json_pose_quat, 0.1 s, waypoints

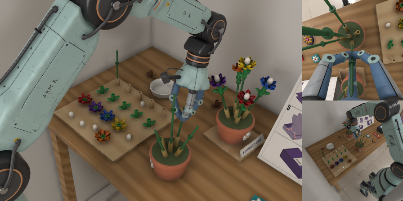R 465 -56 949, -30 -6 -95, 67 70 -25, 0, tips 0 -9 146, 6 3 146, -7 4 146. Base. Camera -164 -546 1658, 55 54 -64, 71 -71 2
{"arm": {"position": [0.465, -0.056, 0.949], "rotation": [0.131, -0.378, -0.913, 0.085], "gripper": 0.000, "thumb": [0.000, -0.009, 0.146], "index": [0.006, 0.003, 0.146], "middle": [-0.007, 0.004, 0.146]}, "base": [0.000, 0.000, 0.000]}

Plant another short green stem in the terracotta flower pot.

{"arm": {"position": [0.461, -0.057, 0.935], "thumb": [0.000, 0.003, 0.139], "index": [-0.007, -0.005, 0.137], "middle": [0.007, -0.007, 0.136]}}
